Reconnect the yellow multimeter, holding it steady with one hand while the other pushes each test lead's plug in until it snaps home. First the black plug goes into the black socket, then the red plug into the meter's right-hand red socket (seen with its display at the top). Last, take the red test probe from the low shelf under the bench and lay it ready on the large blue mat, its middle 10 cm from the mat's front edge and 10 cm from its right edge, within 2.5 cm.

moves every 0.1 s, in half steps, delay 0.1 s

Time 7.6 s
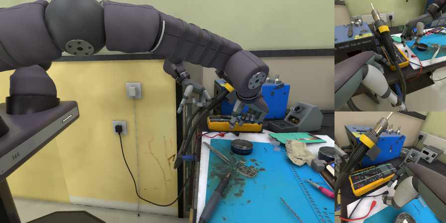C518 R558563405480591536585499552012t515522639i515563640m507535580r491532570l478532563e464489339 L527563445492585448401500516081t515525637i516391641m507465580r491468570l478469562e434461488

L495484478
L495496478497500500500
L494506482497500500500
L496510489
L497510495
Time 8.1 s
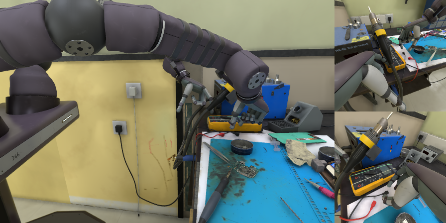C518 R558563405480591536585499552012t515522639i515563640m507535580r491532570l478532563e464489339 L526563442492584446401500516082t515525637i515390640m507465580r491468570l478469562e434461487

hold
hold
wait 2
L498500499
L498502499
L498506499
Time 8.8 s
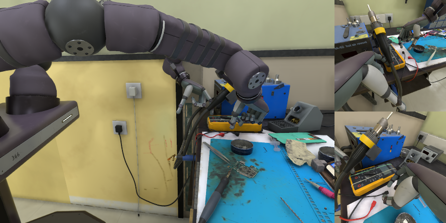C518 R558563405480591536585499552012t515522639i515563640m507535580r491532570l478532563e464489339 L526564442492584446401500516082t515525637i515390640m507465580r491468570l478469562e435462488

L498506499
L498506499
L497506497
L497506497
hold
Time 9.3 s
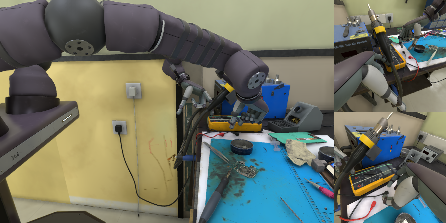C518 R557563405480591536585499552012t515522639i515563640m507535580r491532570l478532563e464489339 L527565442493584446401501515082t515525637i516391640m507465580r491468570l478469562e435463488

Li498500500
L497504497
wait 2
R502502501498496496500 Li497500500
R505508504495492493500
R508516506495486491500
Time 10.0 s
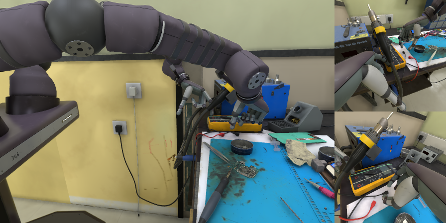C518 R558564405481592534584498554012t515522639i515563640m507535580r491532570l478532563e464490340 L527565442493584446401502515081t515525637i516391640m507465580r491468570l478469562e435463489

R509522508493484489500
R507526504495486491500
R503526503 Li497499500
R500522500
R498514499
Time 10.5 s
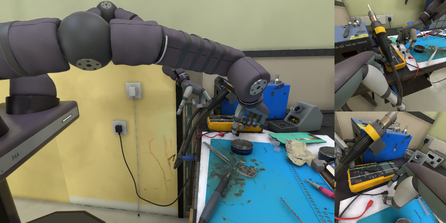C518 R560569406483594530580495560012t515522639i515563640m507535580r491532570l478532563e465496344 L527565442493584446401502515081t515525637i515391641m507465580r491468570l478469562e435463489

Li497499500
hold
hold
Rt500505500i500496500 L497504497
hold
Ri500496500
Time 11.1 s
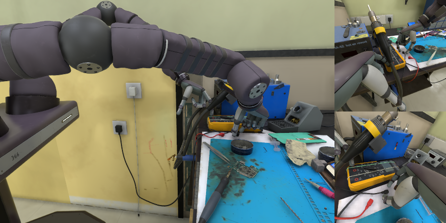C518 R560570406483594530580495560007t515525639i515560640m507535580r491532570l478532563e465497344 L527564442493584446401502515081t515525637i515391641m507465580r491468570l478469562e435463489

Rt500504500i500496500
Ri500496500 Li497498499
Rt500503500i500496500
Rt500499500i500499500
Rt500505499i501494498m500500499r500500499l500500499
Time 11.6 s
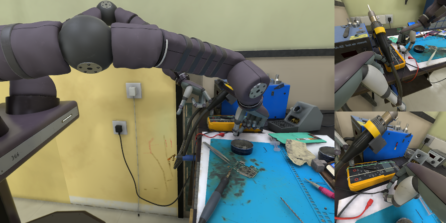C518 R560570406483594530580495560003t515528640i515557641m507535580r491532570l478532563e465497344 L527564442493584446401502516081t515525637i515391641m507465580r491468570l478469562e435463489

Rt500511497i501489495m500500496r500500496l500500497 Li498498499
Rt501515496i502485494
Rm500500496r500500496l500500497
Rm500500496r500501496l500501497
Rt500507498i501492497m500500496l500501497
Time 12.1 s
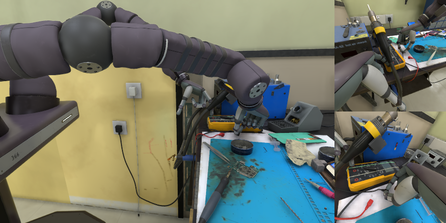C518 R560570406483594530580495560000t517534638i516551639m507535574r491533565l478532559e465497344 L526565442493584446401502516082t515525637i515391640m507465580r491468570l478469562e435463489

Rt499507498i500491496m500500496r500501497l500501497
Rt499508498i501489496m500500496r500501497l500501497
Rt499510497i501488495m500501496r500501497l500501497
hold
Rt500505498i501494497m500500499
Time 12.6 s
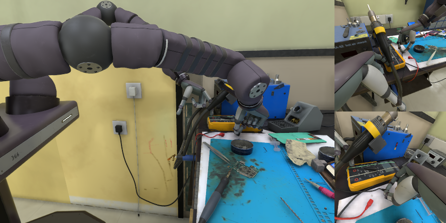C518 R560570406483594530580495560000t517535638i515551639m507536568r491534560l478534554e465497344 L526565442493584446401502516082t515525637i515391640m507465580r491468570l478469562e435463489

R497500497t500499500i500500499m500499502r500499502l500499502 Li498498500
Rt500497500i500502500
Rt500495500i500504500
Rt499490501i500509501m500500503r500500502l500500502 Li499498499
Rt499489501i500511501r500499505l500499504
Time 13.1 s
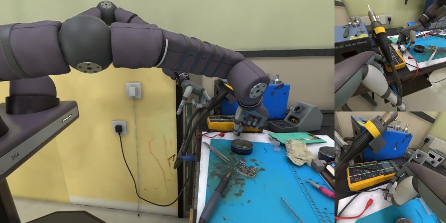C518 R560570406483594530580495560001t517530638i516556639m507535570r491533562l478533556e465497344 L527564442493584446401502515082t515525637i515391641m507465580r491468570l478469562e435463489

Rt499492501i500508501m500500507r500499506l500499505
Rt499496501i500502501m500500507r500499505l500499504
Rr500500503l500500503
Rm500500503
Rr500500501
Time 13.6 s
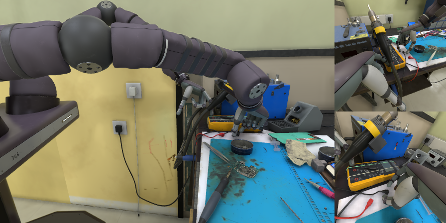C518 R560570406483594530580495560012t515521640i516562641m507535579r491532569l478532562e465497344 L526565442493584446401502515082t515525637i515391640m507465580r491468570l478469562e435463489

Li498498500
hold
hold
hold
hold
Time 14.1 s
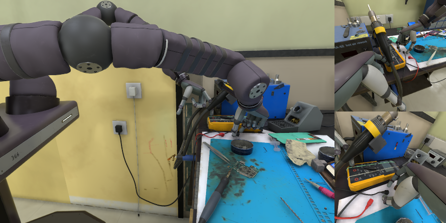C518 R560570406483594530580495560012t515521640i516562641m507535579r492532570l478532562e465497344 L527564442493584446401502515082t515525637i515391641m507465580r491468570l478469562e435463489

hold
hold
Li497498499
hold
hold
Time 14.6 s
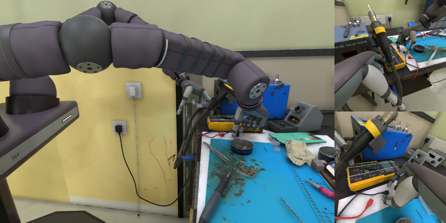C518 R560570406483594530580495560012t515521640i516562641m507535579r492532570l478532562e465497344 L527564442493584446401502515082t515525637i515391641m507465580r491468570l478469562e435463489

hold
Li498498499
hold
hold
hold
